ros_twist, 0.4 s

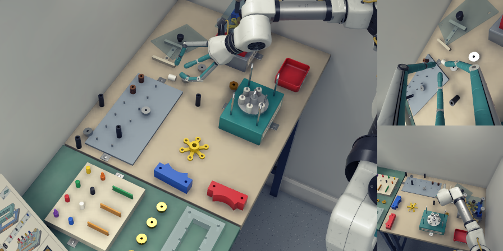R 674 -302 62, 67 13 -73, -72 -13 -68, 28, tips 0 -20 199, 18 10 200, -17 10 199. Base. Camera 48 793 1439, 29 -53 -80, -85 -52 4

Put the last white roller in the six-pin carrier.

twist: {linear: {x: 0.022, y: -0.001, z: -0.012}, angular: {x: 0.00, y: -0.04, z: 0.01}}
gripper: {position: 0.028}
thumb: {thumb_x: 0.000, thumb_y: 0.000, thumb_z: 0.000}
index: {index_x: 0.000, index_y: 0.000, index_z: 0.000}
middle: {middle_x: 0.000, middle_y: 0.000, middle_z: 0.000}
cmd_vel: {linear: {x: 0.000, y: 0.000}, angular: {z: 0.000}}
